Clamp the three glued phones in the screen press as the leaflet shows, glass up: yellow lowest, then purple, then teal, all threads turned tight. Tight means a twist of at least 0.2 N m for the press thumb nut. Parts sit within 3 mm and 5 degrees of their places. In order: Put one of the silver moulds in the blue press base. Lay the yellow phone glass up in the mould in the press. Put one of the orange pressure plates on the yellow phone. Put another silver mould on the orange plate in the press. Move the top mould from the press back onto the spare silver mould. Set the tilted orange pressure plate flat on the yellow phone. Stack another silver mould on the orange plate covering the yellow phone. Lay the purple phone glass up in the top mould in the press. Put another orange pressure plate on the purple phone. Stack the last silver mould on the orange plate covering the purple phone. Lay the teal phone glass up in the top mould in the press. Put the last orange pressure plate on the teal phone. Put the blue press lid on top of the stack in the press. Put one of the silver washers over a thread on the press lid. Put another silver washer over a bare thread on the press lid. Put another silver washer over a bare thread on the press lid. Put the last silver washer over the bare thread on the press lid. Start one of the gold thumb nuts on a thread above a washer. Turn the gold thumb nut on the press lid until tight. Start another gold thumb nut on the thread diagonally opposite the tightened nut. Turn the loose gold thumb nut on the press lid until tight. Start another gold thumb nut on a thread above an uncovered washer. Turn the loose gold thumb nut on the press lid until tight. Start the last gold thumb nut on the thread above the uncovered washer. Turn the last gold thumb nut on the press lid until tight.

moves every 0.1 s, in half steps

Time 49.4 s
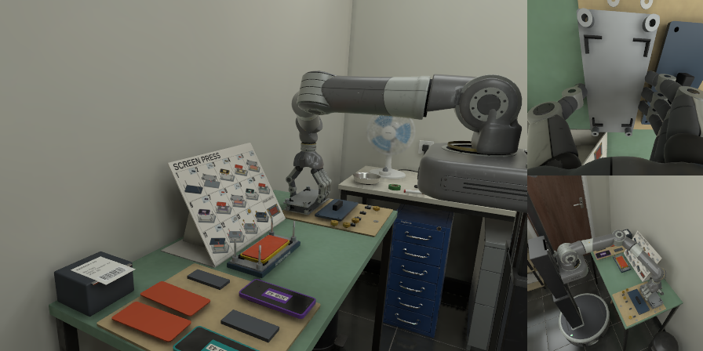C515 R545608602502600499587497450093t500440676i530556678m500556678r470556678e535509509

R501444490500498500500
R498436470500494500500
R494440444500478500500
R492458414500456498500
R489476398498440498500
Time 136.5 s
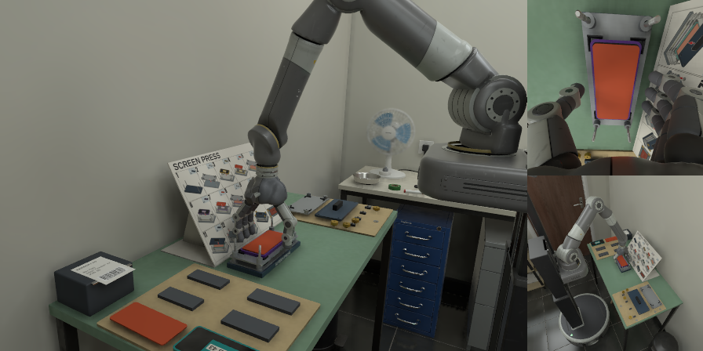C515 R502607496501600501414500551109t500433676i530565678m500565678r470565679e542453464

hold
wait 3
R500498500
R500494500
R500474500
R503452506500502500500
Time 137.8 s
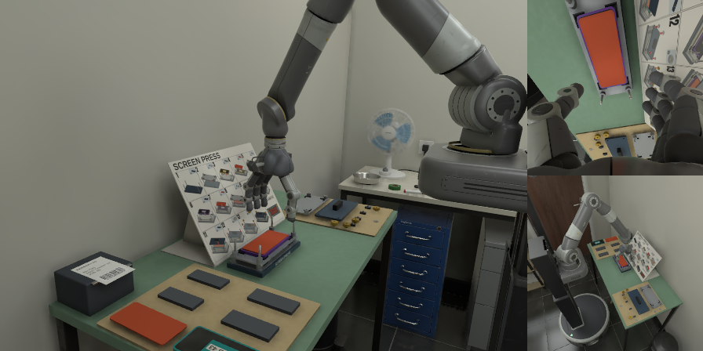C515 R508590511500600501436499576110t500432676i530566678m500566678r470566678e550444465

R537500600500582500500e481522521
R538502593500586500500e477528520
R535500590502588500500
R535500588502588500500
R535500584500588500500
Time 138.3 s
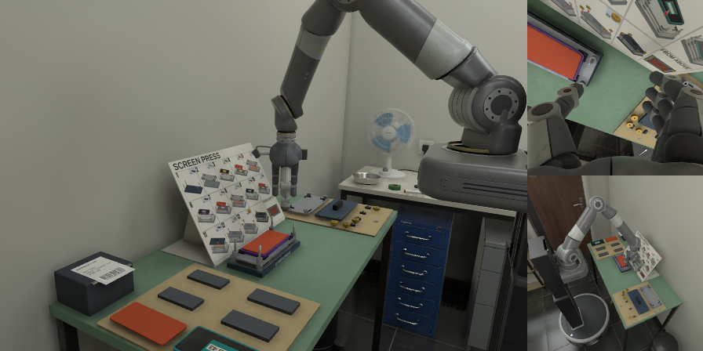C515 R518590537501600501514499599110t500432676i530566678m500566678r470566678e545451472

R532500582502588500500
R532500582502586500500
R532500582502586500500
R535500584502588500500
R535500586502588500500
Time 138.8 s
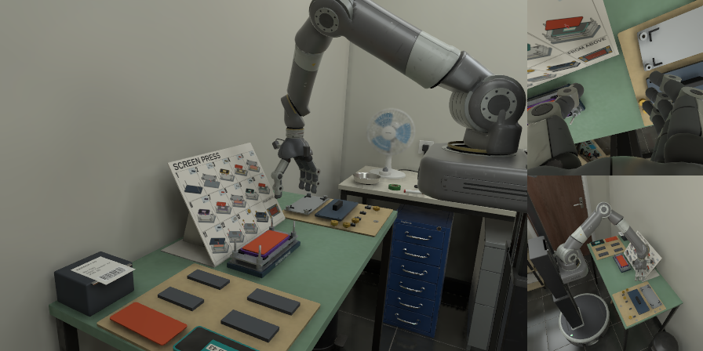C515 R528590560502600500585498553110t500432676i530566678m500566678r470566678e538463481

R535500588502586500500e480560545
R536502594502586500500e483566553
R538506595502584500500
R538512595500576500500
R538520595500566500500
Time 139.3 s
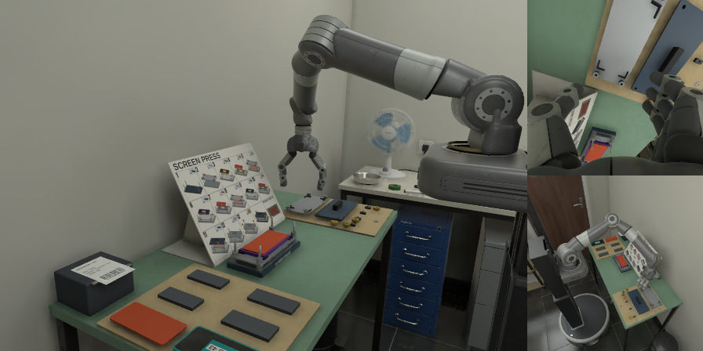C515 R538591586503600498597497474110t500432676i530566678m500566678r470566678e535481497

R535534588502548500500
R529546571502530500500
R519548544502514502500
R507544519
R501524504
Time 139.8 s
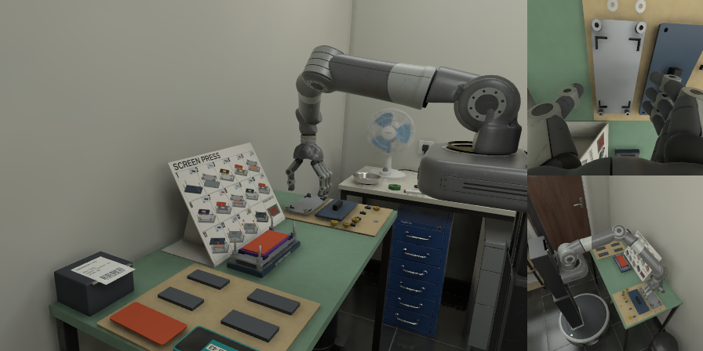C515 R544603602502600498586497449110t500432676i530566678m500566678r470566678e540495513

R500508500
hold
hold
hold
hold
hold
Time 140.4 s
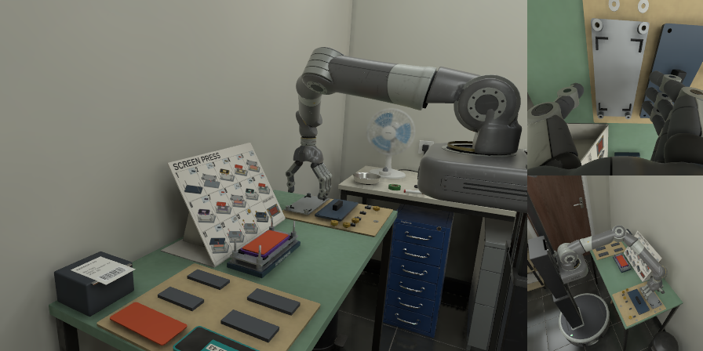C515 R544604602502600498587497450110t500432676i530566678m500566678r470566678e539495513

R500516500i500501500m500501500
R500534500
R500540500
R500534500
R500526498
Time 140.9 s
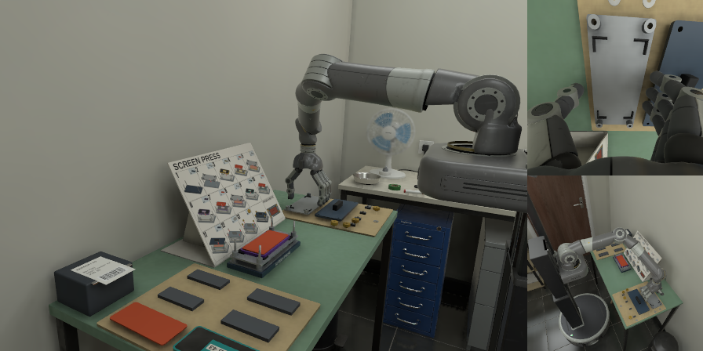C515 R544611602502600498587497450111t500432676i530566678m500566678r470566678e540500514

R500520498
R500516500
R500512500
R500508500
R502506500
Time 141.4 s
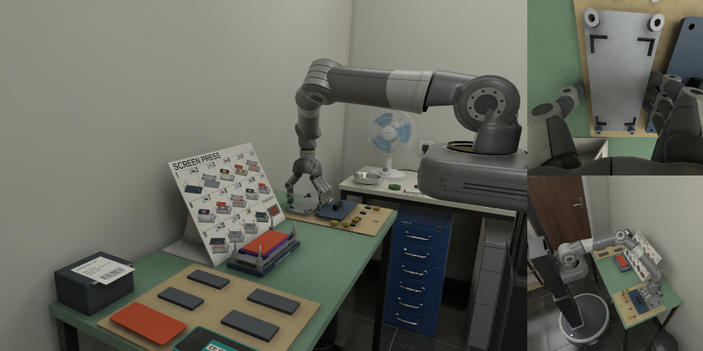C515 R544616602502600498587497450110t500432676i530566678m500566678r470566678e540503515

R502504500e497508496
hold
Rm500501499r500501499
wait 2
Rm500502500r500502500
Rt500504499i500497499m500495500r500495500
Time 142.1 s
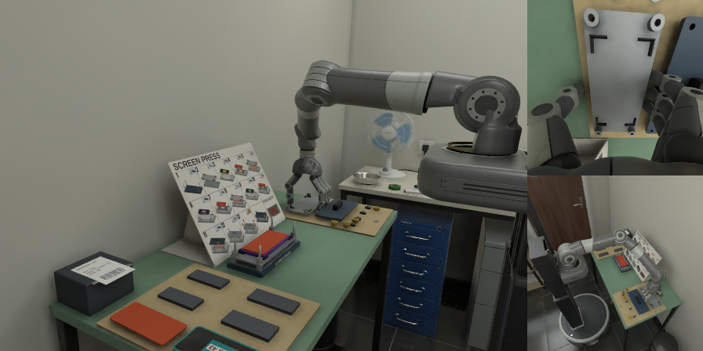C515 R544616602503600498587497450110t500432676i530566678m500566678r470566678e539504514

Rt500512499i500489499m500487500r500487500
Rt500511500i500488500
Rt500498500i500499500m500499500r500499500
Rt500502501i500500501m500500501r500501501
Rt500510501i500497501m500497501r500497501
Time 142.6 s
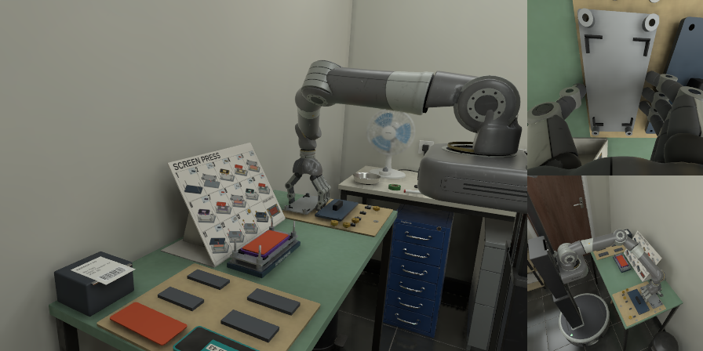C515 R544616602502600498587497450098t500437676i530558678m500558678r470558678e539504514

Rt500517500i500493501m500493501r500493501
R500502500m500493500r500493500
R500500500t500518499i500488500m500488500r500488500
R500498500m500488499r500488499
R500494500i500488499
R500486500t500519498
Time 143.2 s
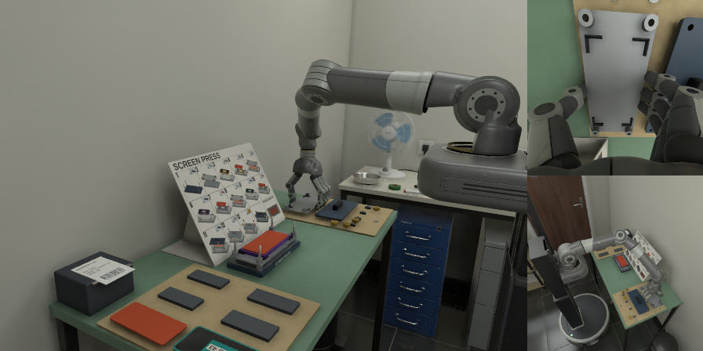C515 R544615602502600498587497450093t500440676i530556678m500556678r470556678e539503514

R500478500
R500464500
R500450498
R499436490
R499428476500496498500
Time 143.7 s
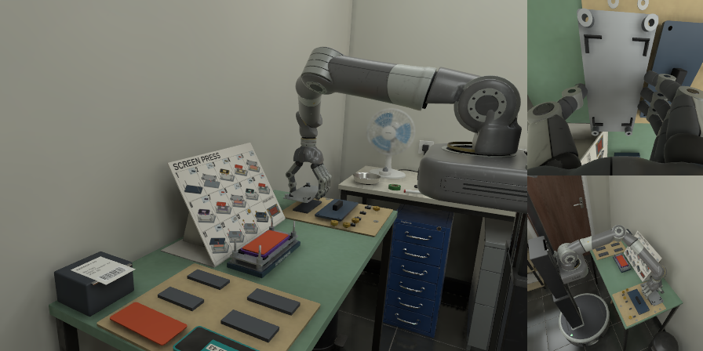C515 R544602601502600499587498450093t500440676i530556678m500556678r470556678e539495512

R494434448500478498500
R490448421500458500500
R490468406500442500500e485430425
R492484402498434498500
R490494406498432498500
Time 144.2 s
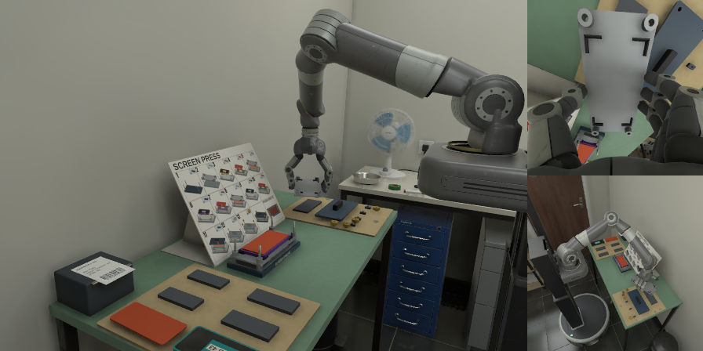C515 R542592578502600500600498497093t500440676i530556678m500556678r470556678e536476494

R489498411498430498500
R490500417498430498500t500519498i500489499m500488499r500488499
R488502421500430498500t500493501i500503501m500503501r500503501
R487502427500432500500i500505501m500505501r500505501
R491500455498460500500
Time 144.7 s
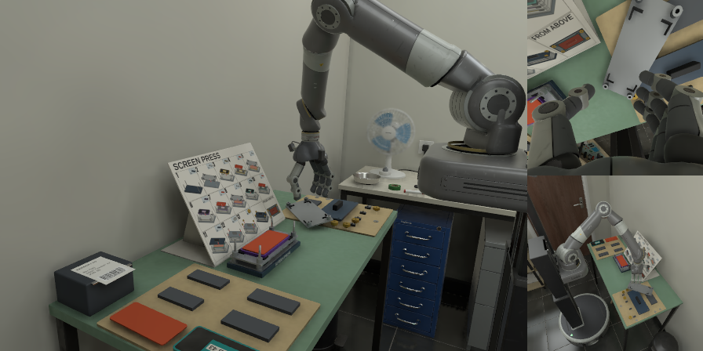C515 R539592558502600502584497555073t500452676i530548678m500548678r470548678e540460481

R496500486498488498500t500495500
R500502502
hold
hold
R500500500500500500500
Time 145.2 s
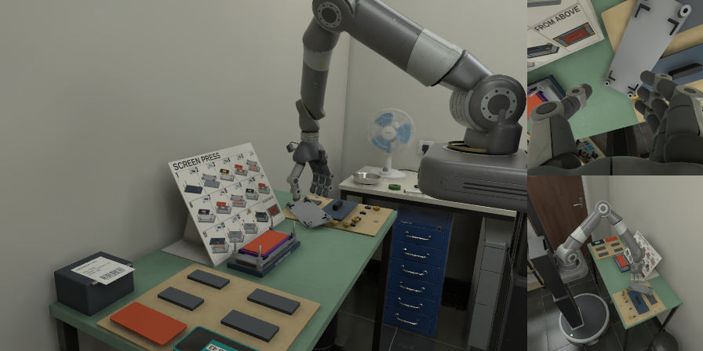C515 R539592556502600501580497560080t500447676i530550678m500550678r470550678e540459480

hold
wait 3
Ri500501500m500501500r500501500
Rt500493502i500514501m500507501r500514501
Rt500479504i500535499m500520503r500538498
Rt500469502i500556489m500532501r500556489
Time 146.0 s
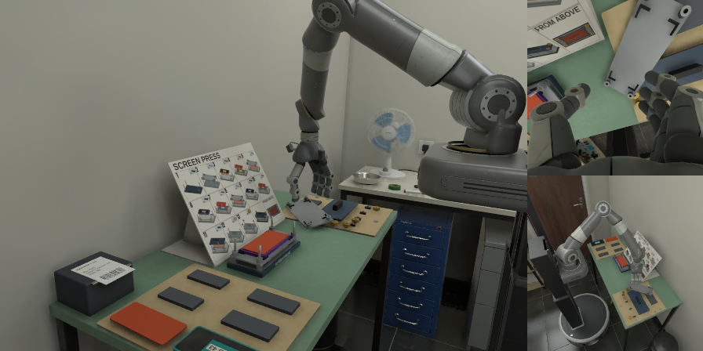C515 R539593556502600501580497560087t500444677i530558679m500554679r470558679e540459480

Rt500467498i500557480m500531498r500556480
Rt500480498i500533485m500521497r500532485
Rt500491498i500516489r500515490
Rt500494498i500506495r500509493
Rt500497499i500510491
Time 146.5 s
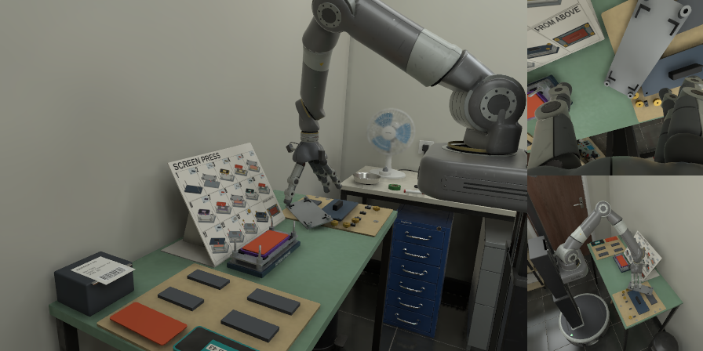C515 R539593556502600501580497560152t500410677i530617664m500591678r470621660e540459480

R502500500500496500500t500502499i500507493m500495500
R504502497498484502500t500511500m500488500
R503506495498468502500i500503497m500489500
R505508493496452503500t500510499m500490499
R507508493494442503500t500508499m500489499
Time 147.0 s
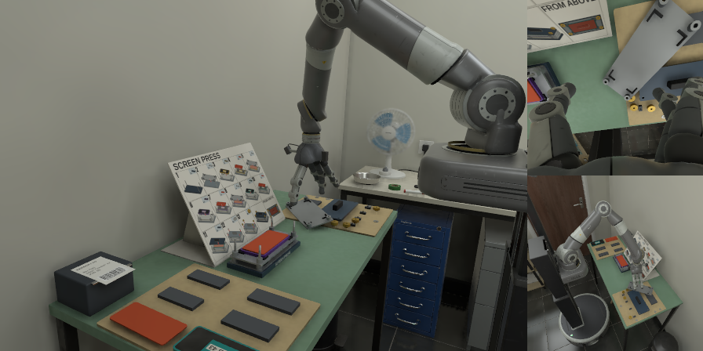C515 R539594555501600500564499577135t500419677i530620661m500577678r470625657e543456484

R507508495494438503500t500507499m500489499
R505506495494436501500t500506500m500488500
R503506493492436501500t500507500m500494501
R503506495492436501500t500507500m500494501
R506506497494436499500t500508500m500495500
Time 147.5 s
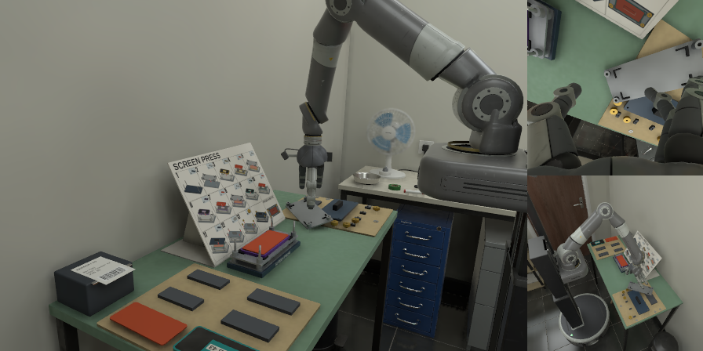C515 R541596553501600494506506600111t500429676i530620661m500563678r470625657e550452493

R503506495493436497500t500509500
R501506494493436497500t500501500m500496500e504502514
R503506495493436497500t500509500i500501499m500482499r500497503
R503506495493436497500t500502500i500504496m500499500r500499500
R503506495495436495500t500503500m500504500
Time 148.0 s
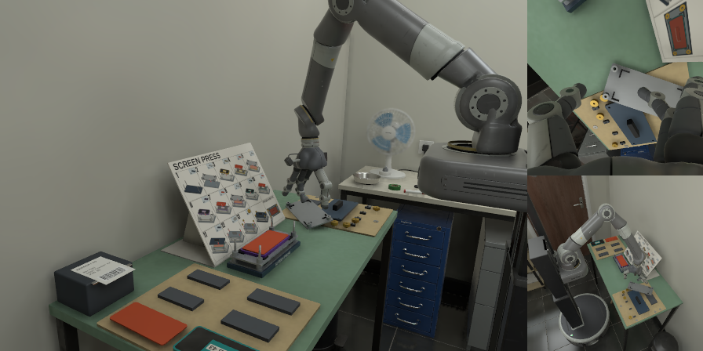C515 R542598552508599491446512583089t500438676i530619662m500550678r470623659e553452498

R503506493497436494500i500505496r500502498
R503506492497436494500
R505506493497436494500i500505496
R503508495499436492500i500504496
R503508493499436492500i500502498
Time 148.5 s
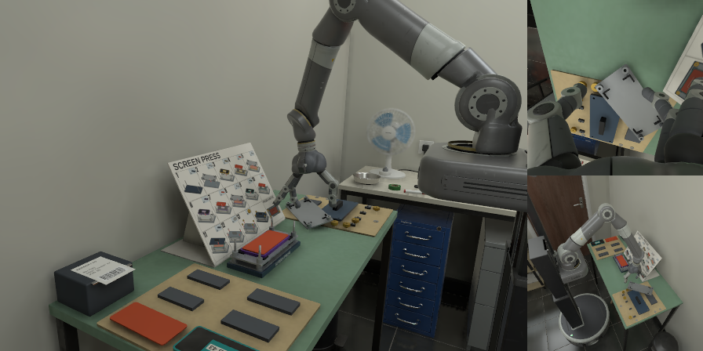C515 R543599551518598497408518535098t500438676i530623658m500559678r470625656e553452498

R505508491501436494500e493498483
R505508491501438494500
R505508491501444494500
R505506493501456496500
R505506493501470496500
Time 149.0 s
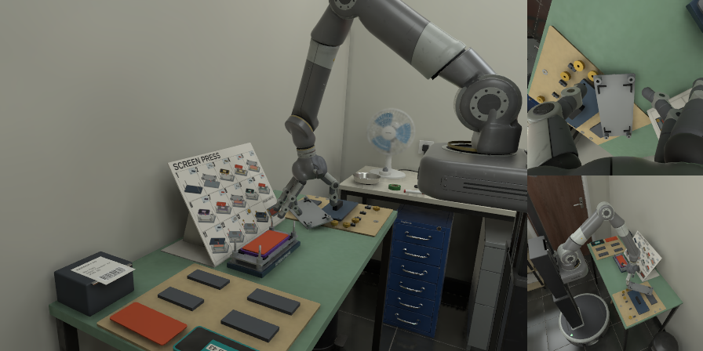C515 R545602549522597509405523481097t500438676i530625657m500559678r470625656e552451495

R501502496502484498500
hold
hold
hold
hold
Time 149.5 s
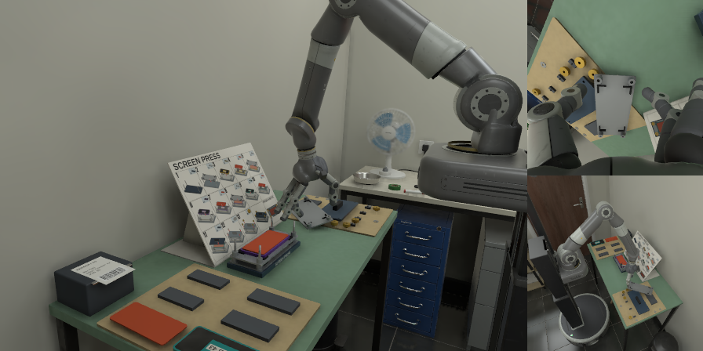C515 R545602548522597511406524474097t500438676i530625657m500559678r470625656e552451494

hold
hold
R504512501
R507526503498500502500
R507532505
R507528505
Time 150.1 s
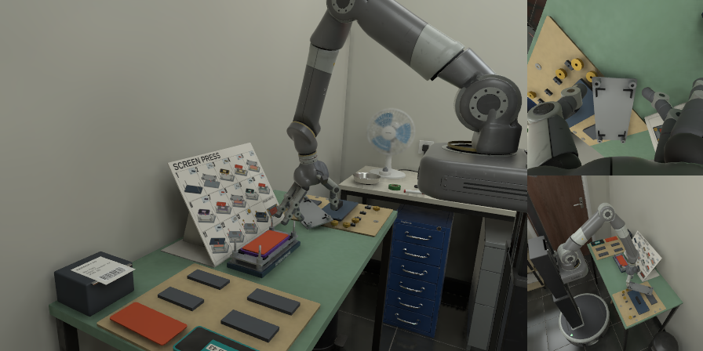C515 R546607549522597510406524474097t500438676i530625657m500559678r470625656e551454497

R506524501
R504520499
R504516501
R504514501
R502510502
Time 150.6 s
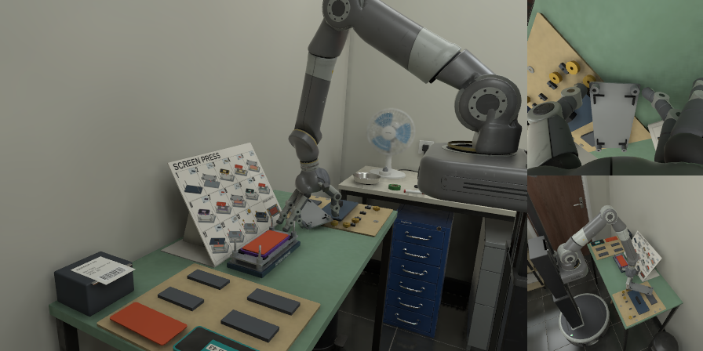C515 R547612549522597510406523474097t500438676i530625657m500559678r470625656e549457499

R500506502
hold
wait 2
Rt500505500m500495500
hold
Rm500495500
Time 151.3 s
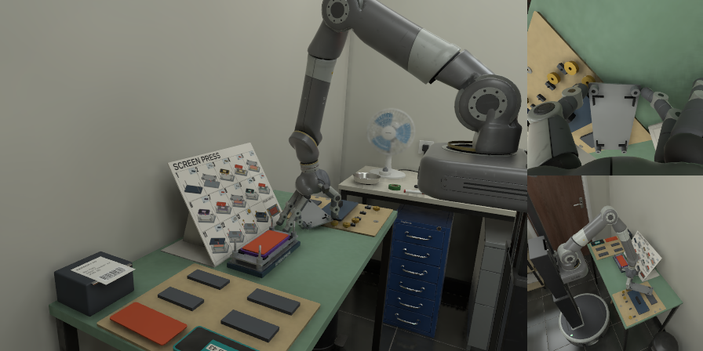C515 R547613549521597510406523474091t500441676i530625657m500556678r470625656e549458500

Rm500495500
Rt500502500m500495500
Rt500498500m500499500
Rt500502500i500498502m500494500r500497502
Rt500507500i500493506m500488499r500493506
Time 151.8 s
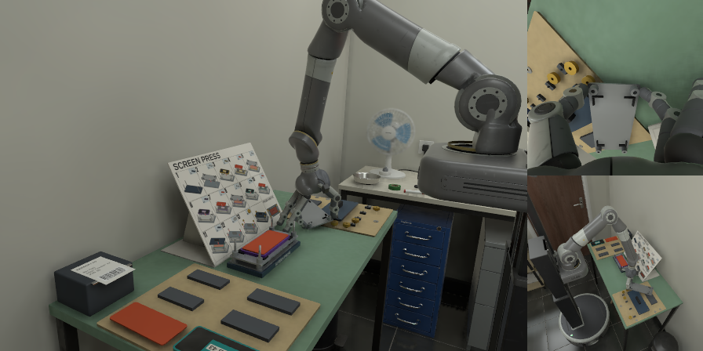C515 R547613549521597510406523474088t500441676i530624657m500553678r470624657e549458500

Rt500510500m500485499r500493506
Ri500492506r500492506
Rt500511499i500492506m500484498r500492506
Rt500511499i500492506r500492506
Ri500492505r500492505
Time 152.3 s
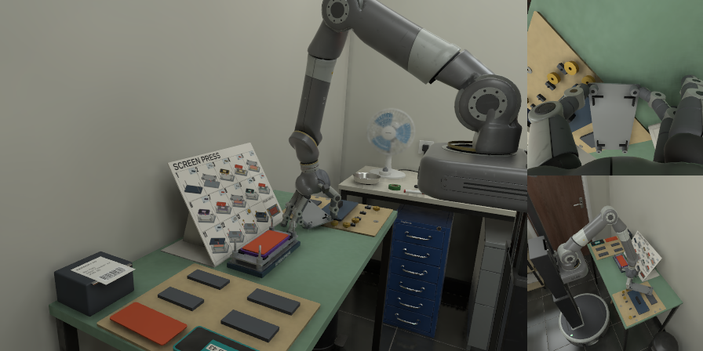C515 R547613549521597510406523474085t500443676i530611668m500551678r470611667e549458500

R500496500i500492505r500492505
R502490500497500505500i500492505r500492505
R504486501494500511500i500492505r500492505
R504482501492500517500i500493504r500492504
R504480501491500522500
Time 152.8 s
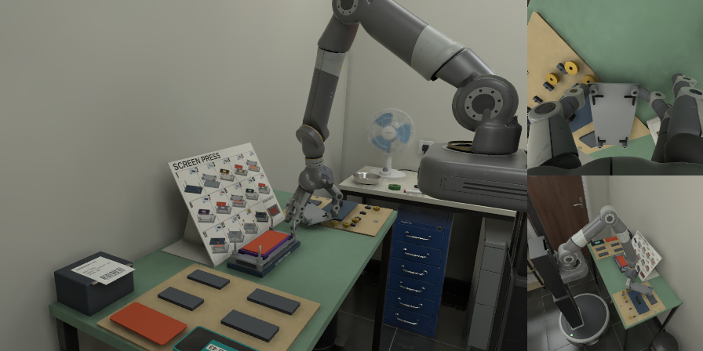C515 R548610549512599506404513473085t500443676i530600674m500551678r470599674e556453505

R504480501489500524500r500495502
R504482501489500522500
R509488505492496515500
R517494508497490507500
R525498508498482502500
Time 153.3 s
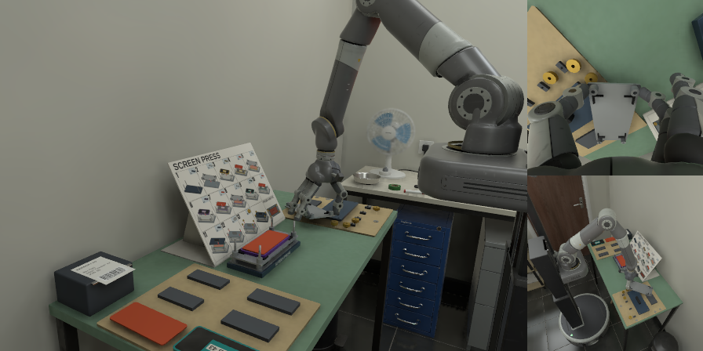C515 R550607551498600500405498467085t500444676i530599675m500551678r470596676e573447517

R532498510498476500500
R532500511500474500500
R528500510500472500500
R525500508500472500500
R525498508500472500500
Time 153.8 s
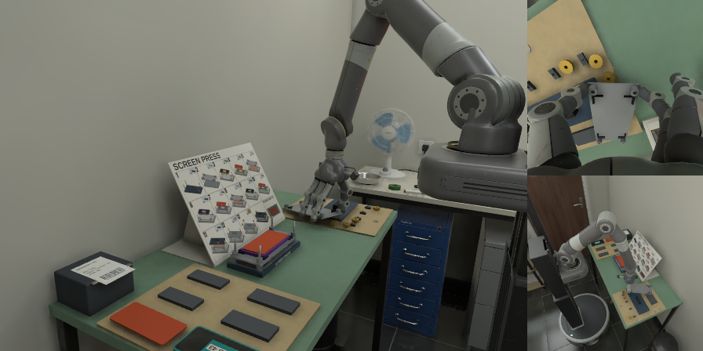C515 R559607553499600499417498444085t500443676i530599675m500551678r470596676e581447522

R525498508500472500500
R525500508500472500500
R525500508500472500500
R527500508500474500500
R527498508500474500500
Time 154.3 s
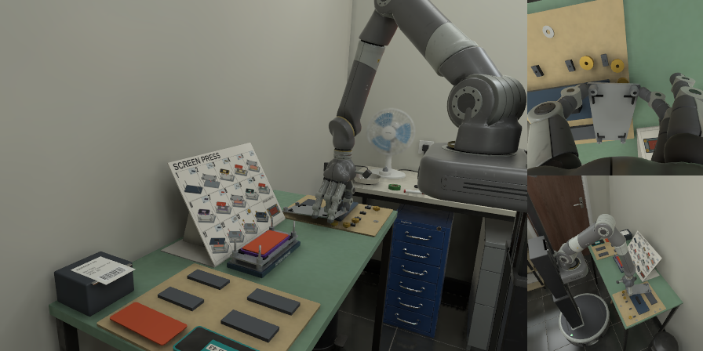C515 R566607556499600499435499424085t500443676i530599675m500551678r470596676e588446525

R530498510500472500500
R534502511500476500500
R536508513498482500500
R531516508498490500500
R515520504
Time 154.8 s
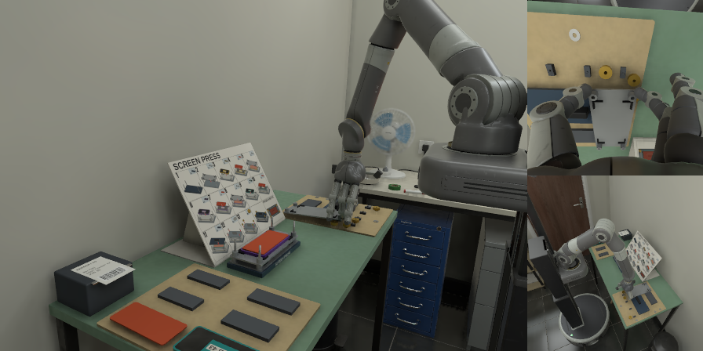C515 R574609559499600498450498414067t500450676i530599675m500540677r470596676e596448529

R502516500t500506500i500498500r500499501
R500508500502500500500m500497500
Rt500503500i500498501m500497500
Rt500511499i500498501m500490499
R500502500t500512499m500489499
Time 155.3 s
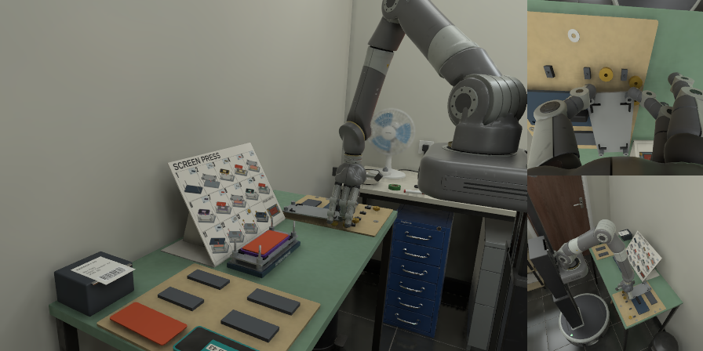C515 R574611559499600499450498414051t500457676i530596676m500531676r470595677e595449531

Rt500512498m500489498
Rt500511498m500489498
Rt500509499m500490499
Rt500508499m500492499
Rt500507499m500493499
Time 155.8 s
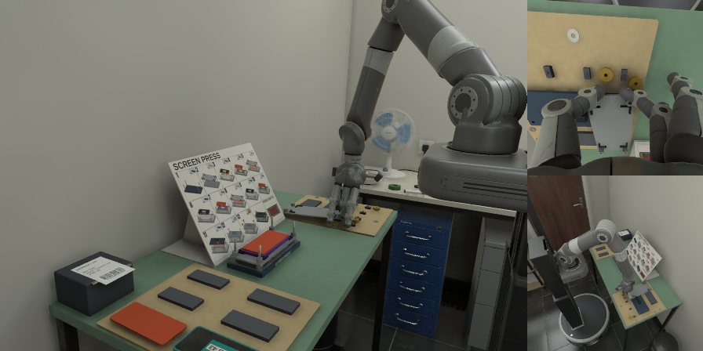C515 R574611559499600499450499414023t500471674i530595676m500517674r470595677e595449531

Rt500507499m500494499
Rt500506500m500495500
Rt500506500m500495500
Rt500505500m500496500
Rt500505499m500495499
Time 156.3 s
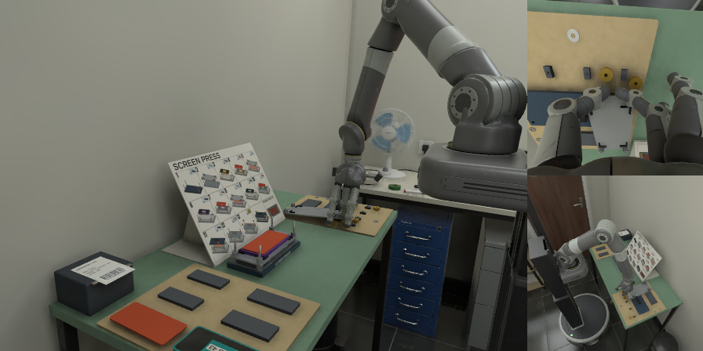C515 R574611559499600499450499414007t500479673i530595676m500509674r470595677e595449531

R500496500t500502500m500499500
R502476500t500491503i500507496m500512504r500508496
R498454500t500471504i500519489m500535506r500520488
R481438511t500460502i500522487m500547504r500520488
R459438522t500465500i500517489m500540501r500516489
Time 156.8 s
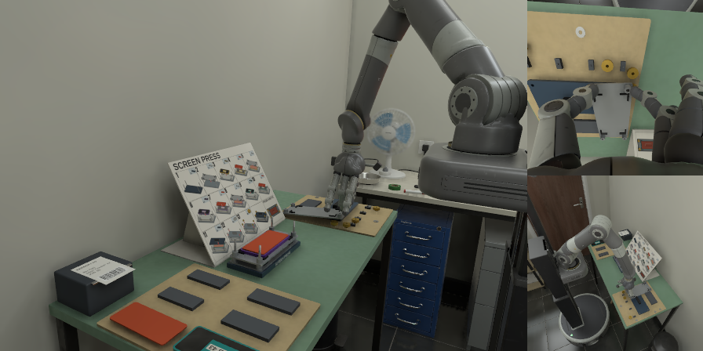C515 R572600560499600499449499414069t500452677i530614665m500545679r470613666e598443526

R437458538i500513490r500514489
R424480546t500490499i500509493
R418490548498500500500
R422494546
R438496535
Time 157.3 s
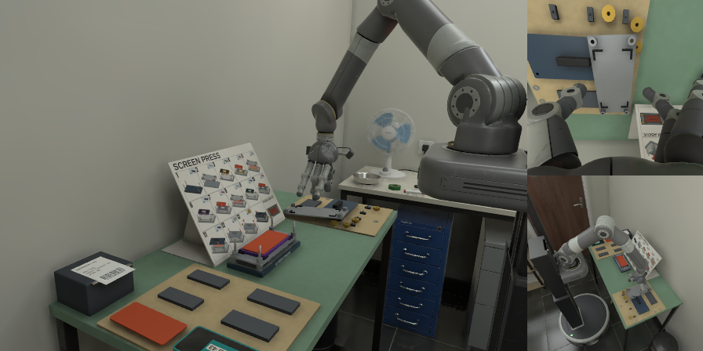C515 R551595572499600498450498414099t500438676i530625657m500560678r470624657e591447527

R455496525500500500500
R478496513
hold
R500500500
R500500500
hold
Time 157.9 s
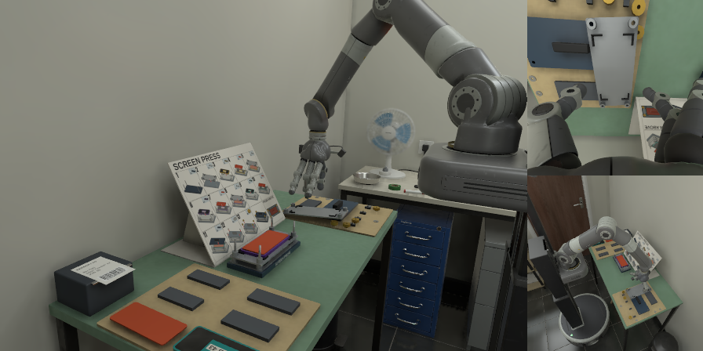C515 R547595575499600498450498414099t500438676i530625657m500560678r470624657e588449528

hold
Rt500499500
Rt500495502i500495504m500505501r500496504
Rt500488503i500485512m500511502r500485512
Rt500479502i500474517m500523501r500475517
Rt500476499i500472516m500524499r500476515
